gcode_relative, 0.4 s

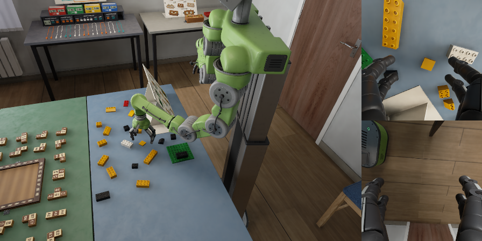R 88 -646 121, 0 0 -100, 38 -93 0, 126, tips 18 -74 147, 18 74 147, -18 74 147, -18 -74 147. L 455 -52 73, -1 1 -100, 97 -25 -1, 93, tips 19 54 147, 18 -55 147, -18 -54 147, -18 54 147. Base. Camera 284 972 1074, -3 -76 -65, -100 2 2

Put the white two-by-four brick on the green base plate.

T1 G91 G1 X0.3 Y-0.1 Z-0.1 A0.0 B0.1 C0.0 S126.1
T2 G91 G1 X73.2 Y-21.4 Z-16.4 A-0.1 B-0.1 C-10.5 S92.1
